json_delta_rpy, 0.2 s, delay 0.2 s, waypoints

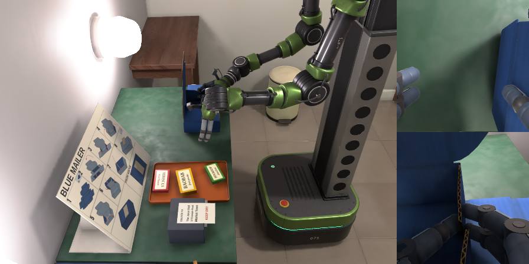R 549 -105 39, 90 -1 -43, -1 -100 -1, 0, tips 0 -8 144, 12 6 147, -12 6 145. L 549 200 87, 21 -16 -96, -7 -99 14, 89, tips 0 52 146, 12 -54 147, -12 -54 147. Base. Camera 591 1269 953, -1 -77 -64, -100 6 -5

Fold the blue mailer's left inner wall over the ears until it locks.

{"right": {"position": {"x": 0.0, "y": 0.8, "z": -3.7}, "rotation": {"roll": -1.1, "pitch": -2.0, "yaw": 0.1}, "thumb": {"thumb_x": 0.0, "thumb_y": 20.7, "thumb_z": -11.2}, "index": {"index_x": 0.0, "index_y": -18.0, "index_z": -9.2}, "middle": {"middle_x": 0.0, "middle_y": -15.6, "middle_z": -7.5}}, "left": {"position": {"x": 16.0, "y": -71.0, "z": -10.0}, "rotation": {"roll": -12.3, "pitch": -12.5, "yaw": -2.7}, "grip": 0.42, "thumb": {"thumb_x": 0.0, "thumb_y": -18.3, "thumb_z": -0.2}, "index": {"index_x": 0.0, "index_y": 19.3, "index_z": -0.1}, "middle": {"middle_x": 0.0, "middle_y": 19.1, "middle_z": -0.1}}, "base": {"forward": 0.0, "left": 0.1, "turn_left": 0.0}}
